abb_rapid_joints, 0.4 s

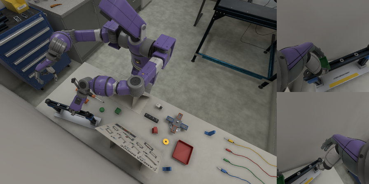R joints 110 59 -61 107 51 -94 84, 576 -302 402, 33 15 -93, 73 -67 15, 54, tips 15 12 124, 24 81 125, 6 82 125, -10 40 66. L joints 114 2 -96 75 55 -67 100, 602 -145 235, 7 -33 -94, -98 -20 -1, 35, tips 15 -22 124, 24 -72 125, 6 -73 125, -10 -43 56. Torso joints 461. Base. Camera 725 393 1063, -45 -25 -85, -50 87 1
T_ROB_R: MoveAbsJ [109.6,59.0,-60.5,107.2,51.0,-94.3,84.2], vmax, fine, tool0;
T_ROB_R: g_MoveTo 54.2;
T_ROB_R: Set_thumb [15.1,12.1,123.8];
T_ROB_R: Set_index [23.6,81.0,125.1];
T_ROB_R: Set_middle [6.4,81.5,125.0];
T_ROB_R: Set_ring [-10.3,40.3,66.1];
T_ROB_L: MoveAbsJ [114.3,2.4,-95.6,74.9,54.7,-66.7,100.1], vmax, fine, tool0;
T_ROB_L: g_MoveTo 35.3;
T_ROB_L: Set_thumb [15.0,-22.0,124.2];
T_ROB_L: Set_index [23.6,-72.1,125.2];
T_ROB_L: Set_middle [5.7,-72.5,124.9];
T_ROB_L: Set_ring [-9.8,-43.4,55.6];
Set_torso [461.3];
Set_base [0.0,0.0,0.0];

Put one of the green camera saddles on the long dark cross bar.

T_ROB_R: MoveAbsJ [109.5,59.0,-60.5,107.2,51.0,-94.3,84.2], vmax, fine, tool0;
T_ROB_R: g_MoveTo 54.4;
T_ROB_R: Set_thumb [15.2,11.9,123.8];
T_ROB_R: Set_index [23.6,81.2,125.1];
T_ROB_R: Set_middle [6.4,81.6,125.0];
T_ROB_R: Set_ring [-10.3,40.4,66.2];
T_ROB_L: MoveAbsJ [113.5,1.2,-96.0,73.2,53.4,-66.1,101.0], vmax, fine, tool0;
T_ROB_L: g_MoveTo 20.7;
T_ROB_L: Set_thumb [17.0,-44.0,118.2];
T_ROB_L: Set_index [22.4,-60.2,122.3];
T_ROB_L: Set_middle [5.7,-62.0,121.8];
T_ROB_L: Set_ring [-9.8,-42.8,55.7];
